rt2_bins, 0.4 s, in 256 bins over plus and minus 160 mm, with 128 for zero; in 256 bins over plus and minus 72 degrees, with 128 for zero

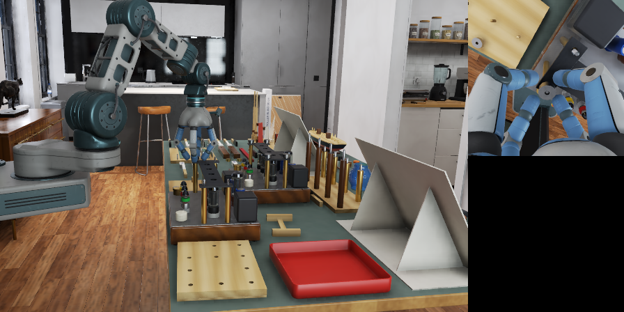R 518 12 179, 0 0 -100, -58 -82 0, 34, tips 0 -27 157, 27 0 157, 0 26 157, -26 0 157. Base. Camera -113 -1197 470, 53 82 -21, 84 -54 2

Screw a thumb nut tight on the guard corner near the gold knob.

0 128 128 128 128 128 212 200 128 128 128 128 128 128 128 128 128 128 128 128 128 128 128
